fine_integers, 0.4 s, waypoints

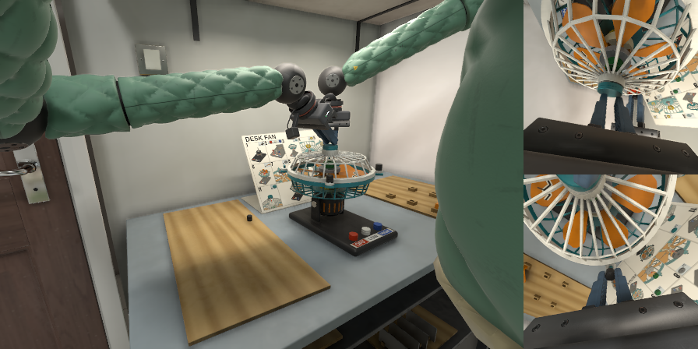R 776 -182 1001, 0 0 -100, 50 86 0, 15. L 671 -117 1049, 22 -70 -68, 95 30 0, 14. Base. Camera 66 251 1139, 93 -26 -26, -28 -96 -3
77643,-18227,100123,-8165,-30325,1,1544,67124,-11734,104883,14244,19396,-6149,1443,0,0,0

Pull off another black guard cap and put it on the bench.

77782,-18253,100367,-8366,-30211,-56,0,67228,-11797,102903,14374,19706,-5997,1444,5,50,3
